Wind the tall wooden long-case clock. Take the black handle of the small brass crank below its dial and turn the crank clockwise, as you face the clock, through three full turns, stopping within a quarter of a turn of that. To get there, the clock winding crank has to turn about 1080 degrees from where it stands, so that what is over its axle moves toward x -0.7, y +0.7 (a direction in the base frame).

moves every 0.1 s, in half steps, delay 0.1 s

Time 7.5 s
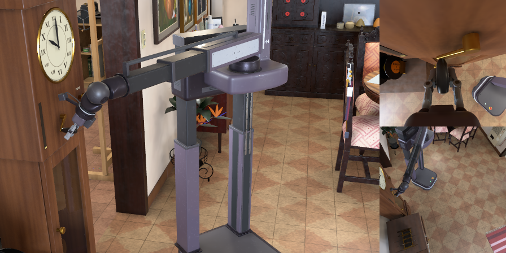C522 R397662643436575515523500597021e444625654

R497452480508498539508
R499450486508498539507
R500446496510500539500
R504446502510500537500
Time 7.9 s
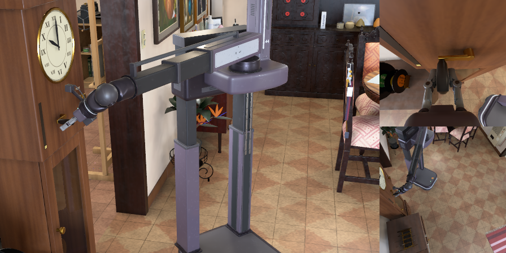C522 R396652641418554519523500597021e451625651

R505446512508500537500
R509446521508500535500
R512452535506500530500
R515460547505500524500
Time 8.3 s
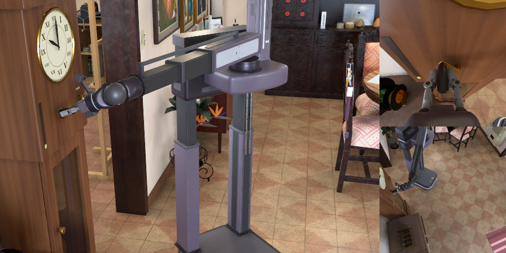C522 R397641646408533521523500597021e457625656

R518478561
R518496569502500500500
R518516567501500490500
R515534557497500480500
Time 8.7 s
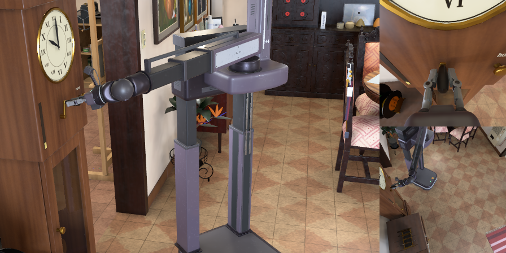C522 R400640659407530521522500598021e461625668

R512546543496500472500
R510550531494500468500
R507554518494502466500
R505554510492502461500
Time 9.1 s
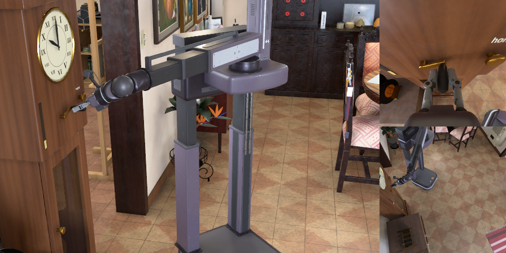C522 R402650665416551519522500597021e459625675

R504554500492500461500
R504552494494500462500
R503548488494500462500
R501544480492500461500
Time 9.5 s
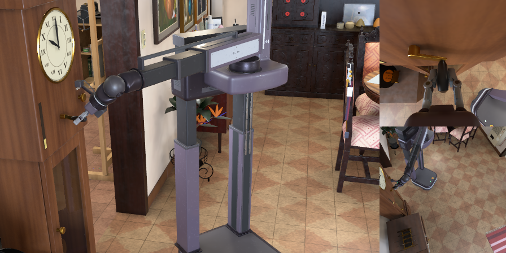C522 R402661663433572515522500598021e451625674

R496538470492500463500
R492532459494500466500
R489522445497500478500
R486508435
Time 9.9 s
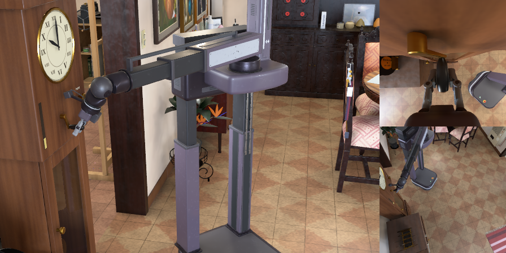C522 R401667655450586511522500597021e442625667

R486492435501500510500
R487476445505500524500
R490466457508500533500
R492460465508500535500
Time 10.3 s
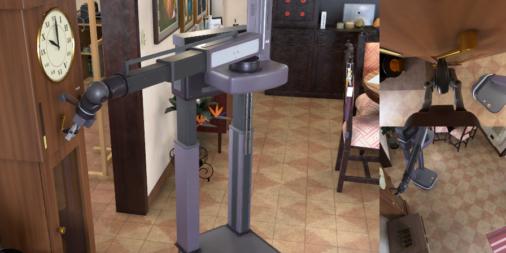C522 R397663644439578514523500597021e443625656

R496454474508500537500
R497450482508500539500
R499448490510500539500
R502446498510500539500
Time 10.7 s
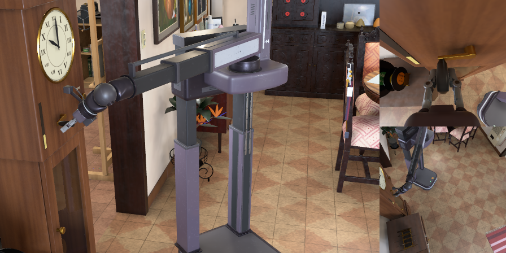C522 R396653641421558519523500597021e450625651

R504446506508498539500
R507446514508498537500
R510448529508500533500
R512452539506500526500
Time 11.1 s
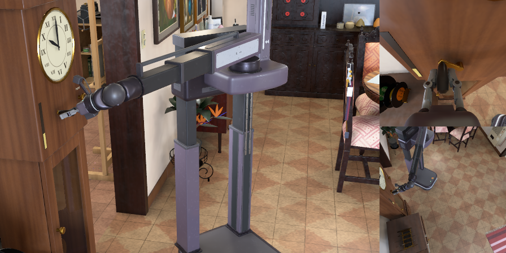C522 R397643645409535521522500597021e456625655

R513466547505500518500
R513478547503500512500
R510490533
R507498514
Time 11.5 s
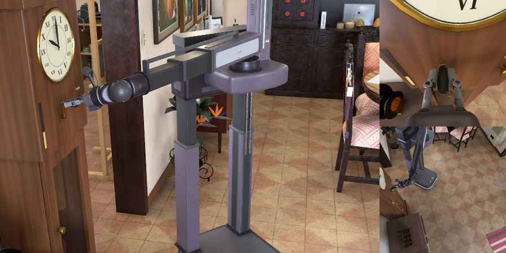C522 R399638653406526521522500598021e460625662

R504500504
hold
R504502506
R509506525500500496500
R513514545498500492500
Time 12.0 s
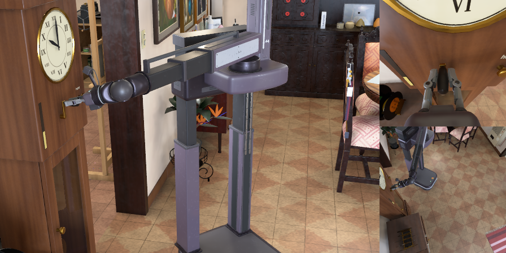C522 R399638654406526521522500598021e460625664

R513526553497500484500
R513540549495502476500
R512548539494502470500
R508552527494500468500
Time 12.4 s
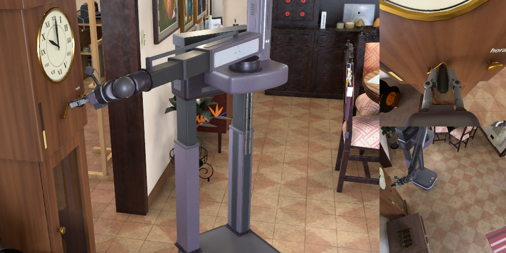C522 R401644663410539520522501597021e461625673

R507554514494500464500
R506554506494500462500
R504554498492500461500
R502550492492500461500
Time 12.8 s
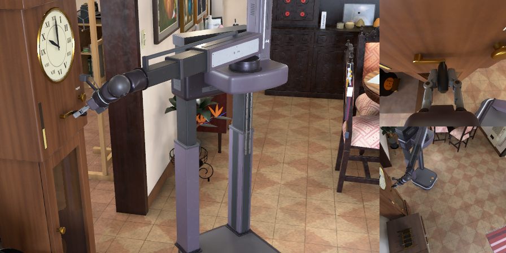C522 R402655665423562517522500598021e455625675

R501546484494500462500
R499542476494500462500
R496538466494500464500
R493530453494500470500
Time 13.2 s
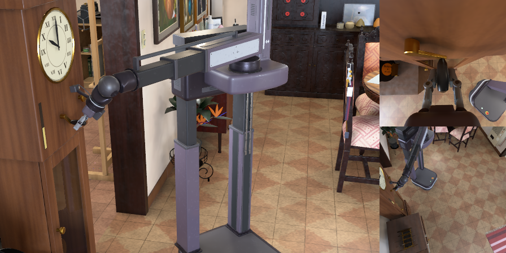C522 R402665660443581513522500597021e445625671

R487516441
R484500433500500500500
R486486437503500516500
R487472447506500528500
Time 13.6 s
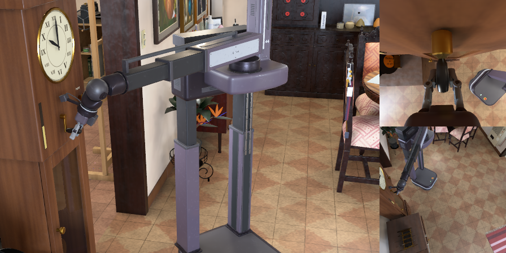C522 R399667649449585512523500597021e441625660

R490464461508500535500
R494458470508500537500
R495454478508500539500
R497450484508500539500
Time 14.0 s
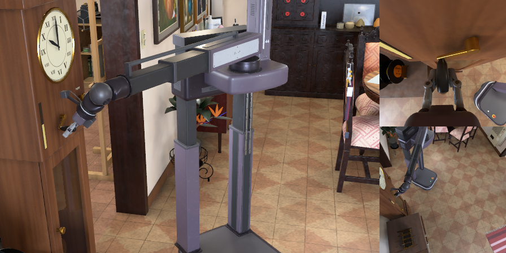C522 R397659642430569516523500597021e448625652

R500446492508500539500
R502444500508498539500
R505444512510498537500
R507446522508500535500
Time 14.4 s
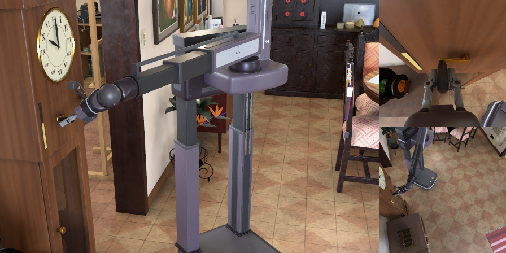C522 R396648642414547520522501597021e454625652

R510450535506500530500
R513458549507500524500
R516474563505500514500
R518490573502502504500
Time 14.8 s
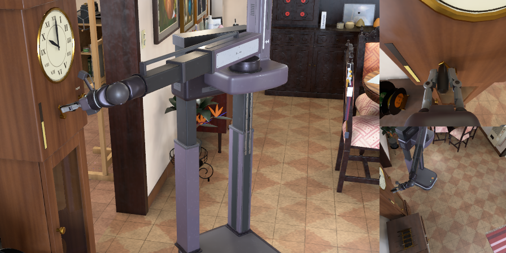C522 R398639649406528521522500598021e459625661

R516512569498502492500
R514528561497500482500
R511542547496500474500
R510550537494500468500
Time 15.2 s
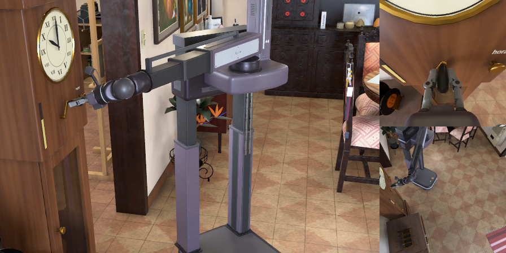C522 R401643662409535521522500598021e461625672

R509552523494500464500
R505554514494500464500
R504554504492500461500
R504552496492502461500
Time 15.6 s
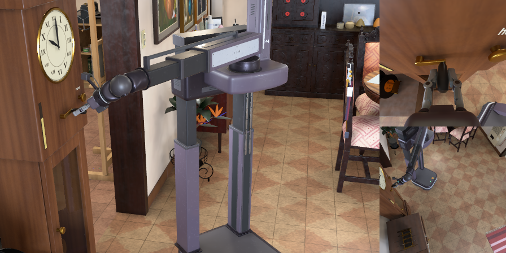C522 R402654665420558517522501598021e456625675

R501548488492502459500
R499544480494500460500
R496540470494500464500
R494536460494500466500
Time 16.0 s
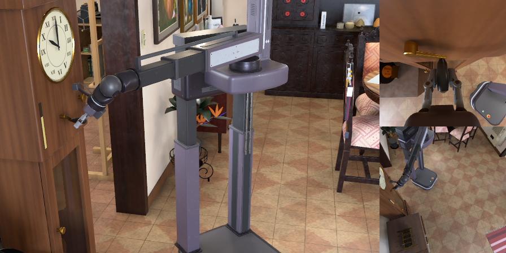C522 R402663662440579514523500597021e447625672

R491526451493498476500
R489516451497498484500
R492506465
R497502486500500498500
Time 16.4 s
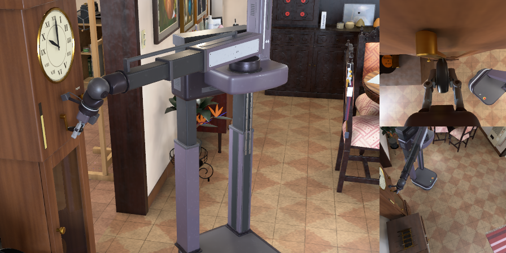C522 R400668653453588511522500597021e440625665

hold
R500500498
R500500498500500500540
R500500498500500500540
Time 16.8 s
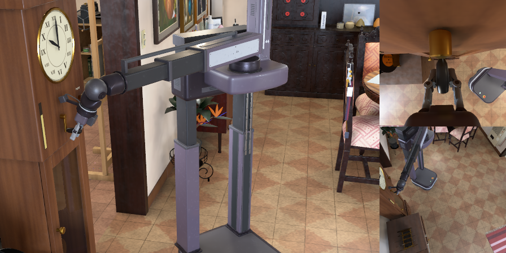C522 R400668652453588511522500597020e440625665

R504500498500500500540
R516500497500500500540
R532500494500500500530
R555498489
